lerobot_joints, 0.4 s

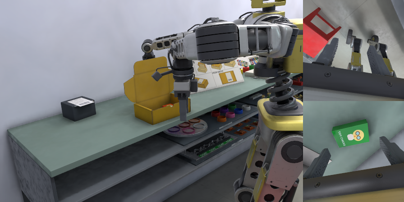R joints 78 43 -86 45 75 -79 -95, 567 -466 72, 3 -20 -98, 99 15 0, 100. L joints 102 58 -109 133 89 -80 73, 320 200 137, 0 0 -100, 0 -100 0, 60. Torso joints 466. Base. Camera 230 1113 487, 20 -93 -31, -98 -19 -7
{"right_j1.pos": 78.1, "right_j2.pos": 43.2, "right_j3.pos": -86.2, "right_j4.pos": 44.7, "right_j5.pos": 75.1, "right_j6.pos": -79.5, "right_j7.pos": -94.8, "right_grip.pos": 91, "left_j1.pos": 101.9, "left_j2.pos": 58.4, "left_j3.pos": -108.7, "left_j4.pos": 132.7, "left_j5.pos": 88.7, "left_j6.pos": -79.5, "left_j7.pos": 73.4, "left_grip.pos": 54, "t1.pos": 465.9, "forward.pos": 0.0, "left.pos": 0.0, "turn_left.pos": 0.0}

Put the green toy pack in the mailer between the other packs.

{"right_j1.pos": 73.5, "right_j2.pos": 39.8, "right_j3.pos": -85.5, "right_j4.pos": 38.3, "right_j5.pos": 74.8, "right_j6.pos": -74.7, "right_j7.pos": -96.5, "right_grip.pos": 91, "left_j1.pos": 101.9, "left_j2.pos": 58.4, "left_j3.pos": -108.7, "left_j4.pos": 132.6, "left_j5.pos": 88.7, "left_j6.pos": -79.5, "left_j7.pos": 73.4, "left_grip.pos": 54, "t1.pos": 465.9, "forward.pos": 0.0, "left.pos": 0.0, "turn_left.pos": 0.0}
